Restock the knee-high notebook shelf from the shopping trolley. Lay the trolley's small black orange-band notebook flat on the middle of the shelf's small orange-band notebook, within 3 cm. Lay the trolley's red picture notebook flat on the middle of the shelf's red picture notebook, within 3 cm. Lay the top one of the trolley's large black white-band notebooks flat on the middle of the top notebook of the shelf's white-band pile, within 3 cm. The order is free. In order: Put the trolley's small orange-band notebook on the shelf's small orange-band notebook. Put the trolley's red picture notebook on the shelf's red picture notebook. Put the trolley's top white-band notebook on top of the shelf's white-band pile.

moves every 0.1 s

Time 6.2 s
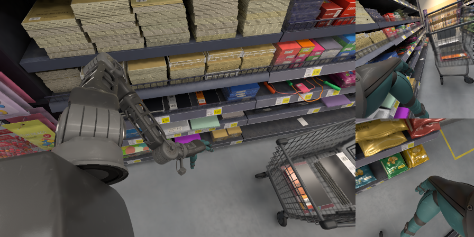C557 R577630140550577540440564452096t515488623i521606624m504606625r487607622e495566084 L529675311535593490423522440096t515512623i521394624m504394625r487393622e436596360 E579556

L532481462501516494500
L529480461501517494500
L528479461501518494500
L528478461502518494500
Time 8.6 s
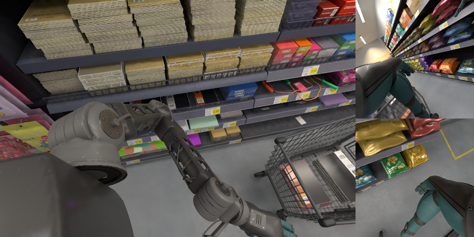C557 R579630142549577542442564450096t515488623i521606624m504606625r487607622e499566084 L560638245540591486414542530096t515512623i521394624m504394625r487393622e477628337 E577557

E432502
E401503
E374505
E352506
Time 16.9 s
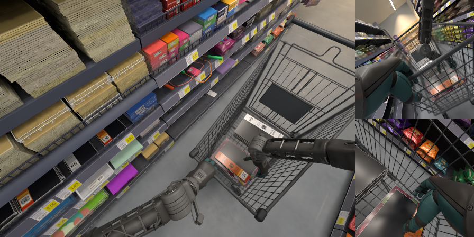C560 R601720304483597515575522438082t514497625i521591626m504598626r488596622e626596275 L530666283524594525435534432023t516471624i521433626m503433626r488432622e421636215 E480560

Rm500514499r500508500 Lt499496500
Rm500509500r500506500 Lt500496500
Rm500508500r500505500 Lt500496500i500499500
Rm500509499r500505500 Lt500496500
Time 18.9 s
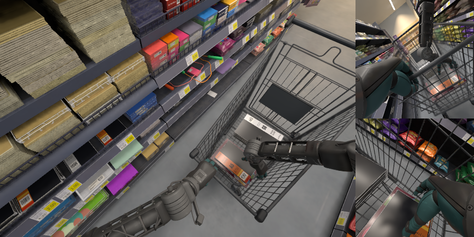C560 R601723305493597522574520436093t513493624i521591626m506611624r487607622e623600276 L530667283524594525435534433000t516451621i521436624m503435625r488435621e421636214 E480560

R501520493509504487500m496503497
R500524491510503486500m494502498
R500523491510503487500m492501499
R501519491507502491500m492501500
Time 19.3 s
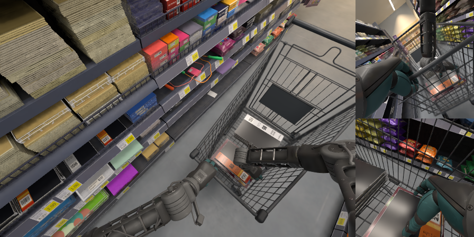C560 R600731305512593534575514435092t513493624i521591626m502609624r487607622e615609278 L530667283524594525435534433000t516451621i521436624m503436625r488435621e421636214 E480560

R502514493m494502501
R501510496i500498500m498502501
R496506500i500497499m502505500
R491503505i500497499m507506499 L499500499
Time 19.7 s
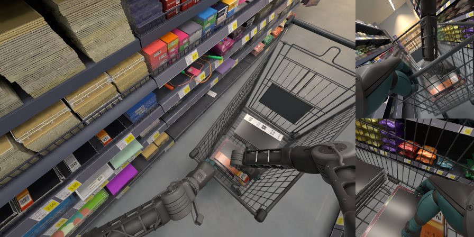C560 R600734305515593535575512435093t514492624i521591625m501609626r487608621e611612279 L530667283524594525435535433000t516451621i521436624m503436625r488435621e421636215 E480560

R485503510501500502500t500502500i500497499m509507498r501498500
R484502513497499505500t500502500i499496500m509504497
R489500510492498510500i499495501m501498499r500495500
R496499507489498513500t499503500i498494502m496496500r499494501
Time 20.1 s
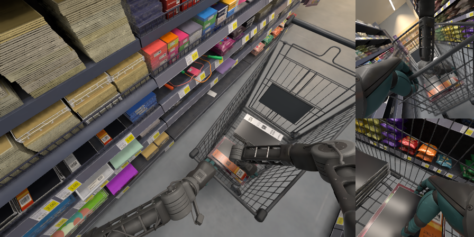C560 R596734308506596528575515435094t515493624i521591625m509613623r488608621e610612279 L530667283524594525435535433000t516451621i520436624m503436625r488435621e421636215 E480560

R498498505488498514500t500503501m495496501r499493502
R497499507487497514500t500501501i499493502r499494503
R496500507487496514500t499499500i500495501m499499501
R497500507488497514500i501497501r500500501
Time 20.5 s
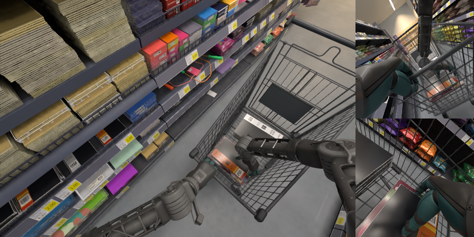C560 R596733309488599510575516435091t514494625i520591626m505610625r487601623e613609279 L530667283524594525435535432000t516451621i520436624m503436625r488435621e421636215 E480560

R497500506488497514500t499499500i503496500r500504499
R497499504490497511500i503498499r501505498
R499498501i504501499 Lt504477487m501511496r500505498
R501498498499499503500i502502498
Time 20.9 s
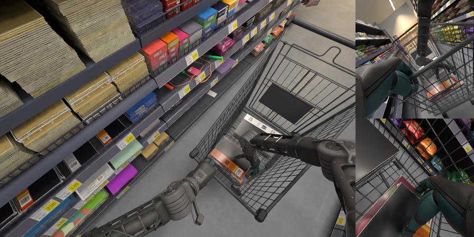C560 R596732310476597498574517435092t514493624i524591625m504610625r488606622e612610279 L530666283524594525435535433000t516451621i521436624m504436625r488435621e421636215 E480560

R504500496i499502499
Ri498500500
Ri497499501
hold
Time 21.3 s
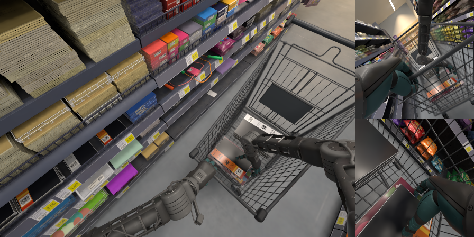C560 R597732309476597498575517436093t514493624i521591625m504610625r488606622e613609279 L530667283524594525435535433000t516451621i521437624m504436625r488435621e421636215 E480560

hold
hold
hold
R499501499
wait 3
R499502499
R499504499
R499500499 L499500499500500500500
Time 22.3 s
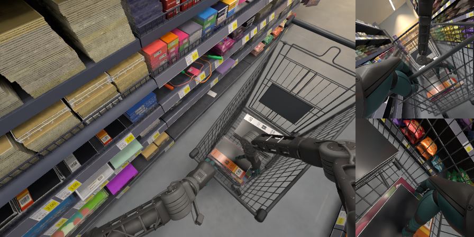C560 R597733309476597498575517436092t514493624i520591625m504610625r488606622e613610279 L530667283524594525435535433000t516451621i521437624m504436625r488435621e421636215 E480560

Ri501500500
Ri501500500
hold
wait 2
R498500500
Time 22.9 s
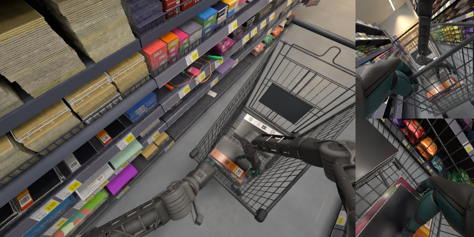C560 R596732309476597498575517436092t514493624i521591625m504610625r488606622e613609279 L530666283524594525435535433000t516451621i521437624m504436625r488435621e421636215 E480560

R493500505501500502500
R487499510502500505500
R487499510502500505500
R488500508502500503500i499497501m500496501
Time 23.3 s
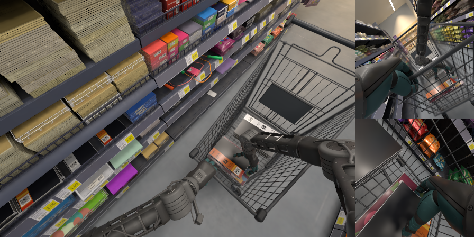C560 R593732312471596500574522436095t514493624i522594625m504612624r488607621e612609279 L530667283524594525435535433000t516451621i520437624m504436625r488435621e421636215 E480560

R493501504i499494501m500493502
Ri498489501m500491502
Ri499485501m500492501
R495501501501500502500
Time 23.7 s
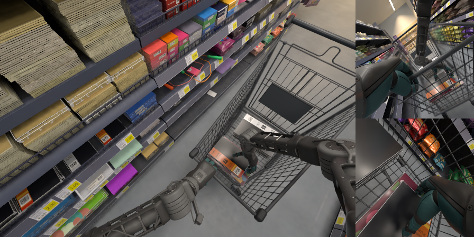C560 R593732313472596500574522436091t514493624i521595625m504604626r488607621e612610280 L530666283524594525435535433000t516451621i520437624m504436625r488435621e420636215 E480560

Rm500500499
Rm500506499
hold
R494497502503501499500
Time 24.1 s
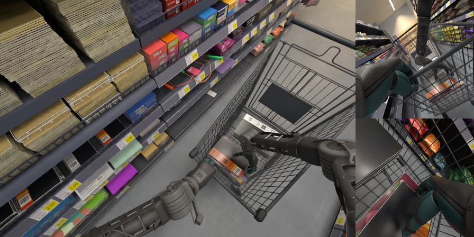C560 R593732313471596501574522436093t514493624i521594625m504608625r488607621e612609280 L530666283524594525435535433000t516451621i520437624m504436625r488435621e420636215 E480560

R493493501506502497500m500504500
R492488499510503494500m500502500
R491485498513504491500m500501500
R491484499514505489500m500499500
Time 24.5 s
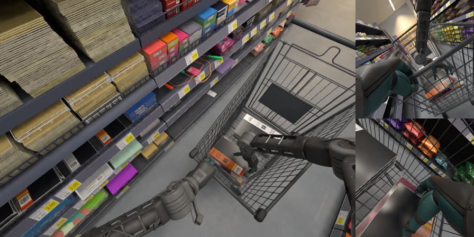C560 R592727313483597516573524436094t514493624i521593625m504611625r488607621e616605279 L530666283524594525435535433000t516451621i520437624m504436625r488435621e420636215 E480560

R490484500514505489500
R490484500515505489500
R490484500516505489500
R490485501516505489500
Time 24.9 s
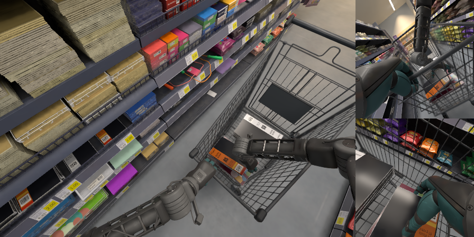C560 R591720313500593537573525436093t514493624i521592625m504610625r488607621e618603279 L530666283524594525435535433000t516451621i520437624m504436625r488435621e420636215 E480560

R489486501515505489500
R488486502516505489500
R489485503516505490500
R489485503516505491500
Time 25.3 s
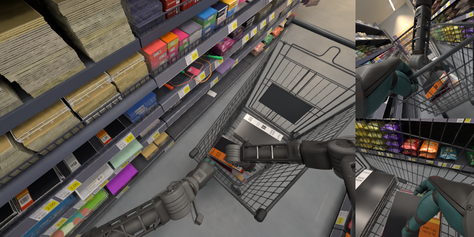C560 R589713314517582555572527437092t514493624i521591626m504610625r488607621e616605280 L530666283524594525435535433000t516451621i520437624m504436625r488435621e421636215 E480560

R489484504516505493500
R489483505515504497500
R490483506513503501500
R493489505508502502500
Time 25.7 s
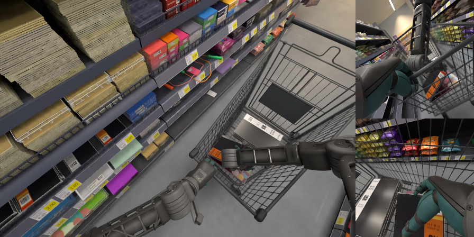C560 R586706316524570568570536438093t514493624i521592626m504610625r488607621e615605280 L530666283524594525435535433000t516451621i520437624m504436625r488435621e421636215 E480560

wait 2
R496500502
R496500502501499501500t501506500i499499501m500492500r500494500
Rt502513501i499493502m500485502r499491501 Lt504478488i500517494m501511495r500504499
Rt503520501i498493502m500485501r499491501
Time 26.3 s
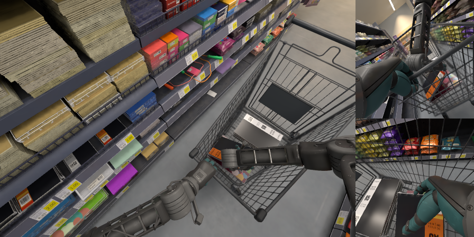C560 R586706316524569568570537439085t514499625i521593626m504605625r488603621e616605280 L530666283524594525435535433000t516451621i521437624m504436625r487435621e421636215 E480560

Rt503522500i498493502m500484501r499486502
Rt502517499i498494501m500484500r500485502
Ri498498501m500485500r500485501
Ri498504500m500485500r501487500
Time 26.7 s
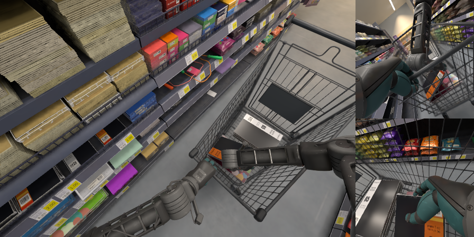C560 R587706315524569568570536439057t517521625i521589628m504596626r487591623e616605280 L530666284524594525435535433000t516451621i521437625m504436625r487435621e420636215 E480560

Ri498510498m500485499r501492499
Ri499515496m501486498r501497498
Ri501515495m501492498r501505497
Ri502508498m501500499r500509498
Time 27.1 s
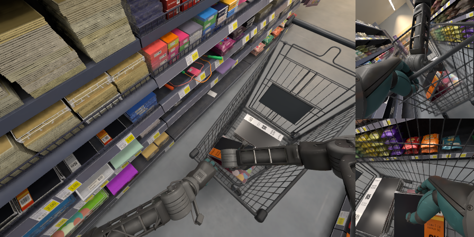C560 R586706316523569569570537439056t517522624i519604624m504582625r488585621e616605280 L530666283524594525435535433000t516451621i522437625m505436625r487435621e421636215 E480560

Ri502501500m500509500r500507500
Ri501497501m499515500r499503501
Rt498502500i500490502m499500501r499491501
R501497500500499504500i500486501m500499500r499491501
